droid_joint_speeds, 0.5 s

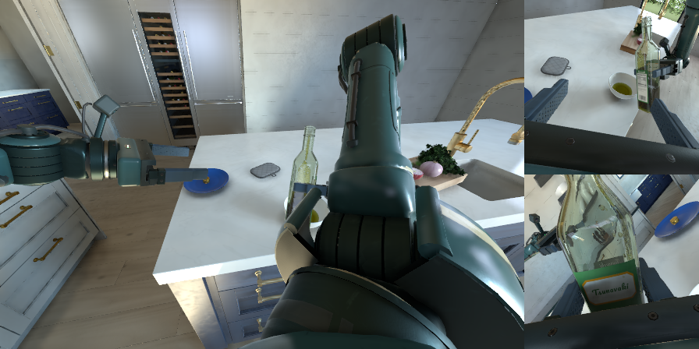R joints 156 46 92 132 69 111 -154, 211 -423 202, 93 36 -1, 30 -79 -54, 61. L joints 116 -2 -113 75 18 39 -88, 392 -254 294, -31 -89 -33, -95 33 0, 110. Torso joints 438. Camera 81 -73 472, 48 -69 -54, -82 -57 0

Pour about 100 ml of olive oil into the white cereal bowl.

[0.06, -0.54, 0.43, -0.07, 0.97, -0.33, 0.43, 0.53, 0.00, 0.00, 0.00, 0.00, 0.00, 0.00, 0.00, 0.00, 0.002]
